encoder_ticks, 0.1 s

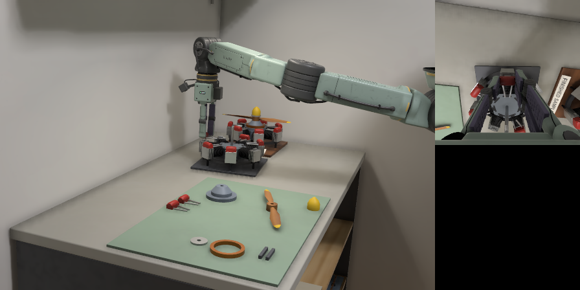R joints -25 100 88 55 83 97 -38, 886 -36 99, 0 0 -100, 13 -99 0, 29. Torso joints 618. Base. Camera 262 1408 442, 36 -90 -24, -92 -38 5
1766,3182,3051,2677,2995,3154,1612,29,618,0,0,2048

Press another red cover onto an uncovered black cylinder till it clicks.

1767,3182,3052,2675,2995,3154,1613,17,618,0,0,2048
